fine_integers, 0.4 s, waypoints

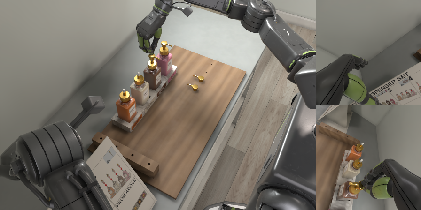R 598 -237 218, 0 0 -100, 35 94 0, 0, tips 15 44 124, 24 52 125, 6 52 125, -10 40 65, -22 39 58. L 467 355 411, 0 0 -100, -100 0 0, 96, tips 15 12 123, 21 -106 124, 4 -106 125, -13 -107 122, -28 -104 102. Base. Camera 158 455 920, 32 -54 -78, -86 -51 -1
59796,-23685,21793,-5568,-30868,-56,0,1493,4363,12401,2362,5154,12531,641,5180,12506,-959,4023,6453,-2151,3899,5814,46701,35470,41091,22210,-22182,13,9600,1504,1200,12308,2112,-10567,12423,401,-10620,12530,-1256,-10689,12155,-2816,-10437,10222,0,0,0

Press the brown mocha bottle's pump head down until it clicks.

59802,-23725,21441,-5573,-30869,-55,0,1589,4725,12313,2348,4968,12435,628,5014,12406,-955,4069,6060,-2040,3948,5538,46704,35473,41089,22206,-22178,25,9600,1503,1195,12310,2112,-10562,12425,401,-10616,12531,-1257,-10692,12153,-2817,-10434,10224,0,9,2
